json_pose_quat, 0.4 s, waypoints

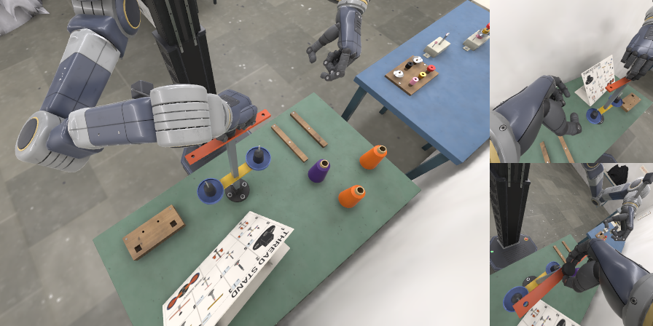R 412 -145 451, -1 0 -100, -42 91 1, 27, tips 14 25 124, 24 67 125, 6 66 125, -10 40 66, -21 39 59. L 415 107 462, -16 -60 -79, -96 27 0, 23, tips 17 -20 107, 17 -73 108, 6 -44 74, -10 -40 66, -21 -39 60. Base. Camera 657 -281 900, -33 23 -92, 61 79 -1
{"right": {"position": [0.412, -0.145, 0.451], "rotation": [0.007, 0.214, -0.977, -0.002], "gripper": 0.027, "thumb": [0.014, 0.025, 0.124], "index": [0.024, 0.067, 0.125], "middle": [0.006, 0.066, 0.125], "ring": [-0.010, 0.040, 0.066], "little": [-0.021, 0.039, 0.059]}, "left": {"position": [0.415, 0.107, 0.462], "rotation": [0.260, 0.573, -0.752, 0.199], "gripper": 0.023, "thumb": [0.017, -0.020, 0.107], "index": [0.017, -0.073, 0.108], "middle": [0.006, -0.044, 0.074], "ring": [-0.010, -0.040, 0.066], "little": [-0.021, -0.039, 0.060]}, "base": [0.000, 0.000, 0.000]}

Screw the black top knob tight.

{"right": {"position": [0.411, -0.147, 0.451], "rotation": [0.005, -0.193, -0.981, 0.001], "gripper": 0.009, "thumb": [0.018, 0.054, 0.114], "index": [0.022, 0.053, 0.121], "middle": [0.006, 0.052, 0.119], "ring": [-0.010, 0.040, 0.060], "little": [-0.021, 0.039, 0.056]}, "left": {"position": [0.414, 0.106, 0.463], "rotation": [0.259, 0.573, -0.752, 0.198], "thumb": [0.017, -0.021, 0.107], "ring": [-0.010, -0.040, 0.065]}}
